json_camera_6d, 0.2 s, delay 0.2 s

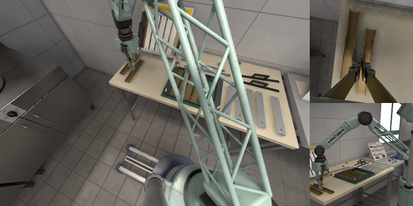R -179 -290 879, 0 51 86, 93 31 -19, 2. Base. Camera 634, 0 -51 -86
{"arm": {"position": [-0.179, -0.290, 0.879], "rotation": [0.368, -0.798, 0.478, 0.930, 0.314, -0.190], "gripper": 0.002}, "base": [0.000, 0.000, 0.000]}

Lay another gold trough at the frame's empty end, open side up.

{"arm": {"position": [-0.171, -0.294, 0.865], "rotation": [0.368, -0.798, 0.477, 0.930, 0.315, -0.190], "gripper": 0.000}, "base": [0.000, 0.000, 0.000]}
